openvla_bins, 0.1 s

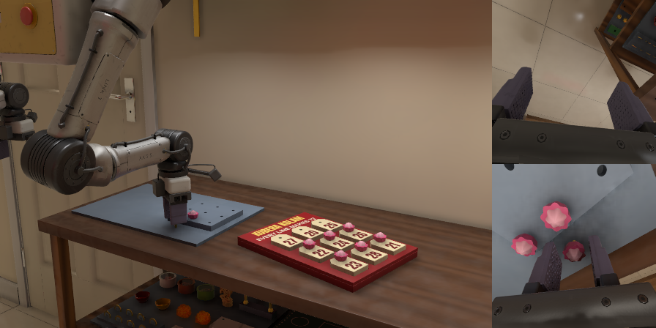R -169 123 1334, 1 96 26, 43 23 -87, 36. L -656 -25 1605, 1 97 26, 94 7 -32, 94. Camera 499, -1 -97 -26

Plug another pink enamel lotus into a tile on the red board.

129 129 129 128 128 128 36 128 128 128 128 128 128 255
